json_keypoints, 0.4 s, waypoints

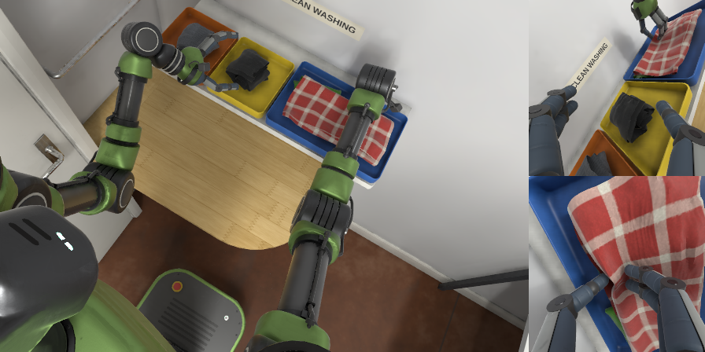R 809 -156 385, 5 0 -100, -98 19 -5, 22, tips 0 -20 146, 12 19 146, -12 19 146. L 669 199 488, 80 -54 -27, -54 -44 -72, 111, tips 0 65 146, 12 -63 147, -12 -63 147. Base. Camera 126 -110 1284, 37 9 -93, 50 -86 11
{"right": {"points": [802.5, -155.8, 504.8, 829.3, -160.3, 386.1, 788.2, -152.4, 383.9], "thumb": [0.0, -20.1, 145.6], "index": [11.5, 18.9, 146.3], "middle": [-11.5, 19.0, 146.4]}, "left": {"points": [572.7, 263.3, 520.7, 633.0, 170.1, 440.8, 704.0, 227.7, 534.6], "thumb": [0.0, 64.9, 145.9], "index": [11.5, -63.3, 146.9], "middle": [-11.5, -63.2, 147.4]}, "base": [0.0, 0.0, 0.000]}

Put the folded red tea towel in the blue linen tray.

{"right": {"points": [808.0, -157.2, 504.8, 840.7, -162.8, 386.4, 787.8, -152.7, 383.6], "thumb": [0.0, -26.5, 145.6], "index": [11.5, 24.9, 146.3], "middle": [-11.5, 25.0, 146.4]}, "left": {"points": [573.6, 263.0, 520.4, 633.7, 169.5, 440.7, 705.0, 227.6, 534.1], "thumb": [0.0, 64.4, 145.9], "index": [11.5, -63.4, 146.8], "middle": [-11.5, -63.5, 147.3]}, "base": [0.4, -0.1, 0.000]}
